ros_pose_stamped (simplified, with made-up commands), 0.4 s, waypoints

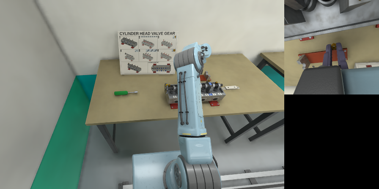R 626 -245 81, -20 -1 -98, -2 100 -1, 12. Base. Camera 17 178 674, 64 -5 -76, -8 -100 0
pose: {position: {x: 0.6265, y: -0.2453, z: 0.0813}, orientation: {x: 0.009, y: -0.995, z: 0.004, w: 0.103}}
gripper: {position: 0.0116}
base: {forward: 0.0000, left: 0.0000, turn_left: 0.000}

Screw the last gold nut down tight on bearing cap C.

pose: {position: {x: 0.5821, y: -0.2645, z: 0.1393}, orientation: {x: 0.251, y: -0.962, z: 0.028, w: 0.100}}
gripper: {position: 0.0068}
